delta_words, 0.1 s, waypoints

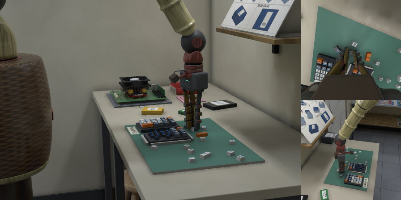R 135 449 1575, 0 100 0, 57 0 -83, 15. Base. Camera 483, -1 23 97, 100 3 0

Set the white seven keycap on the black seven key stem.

R left 20 up 20 near 10 ccw 11 close 2 B501500500
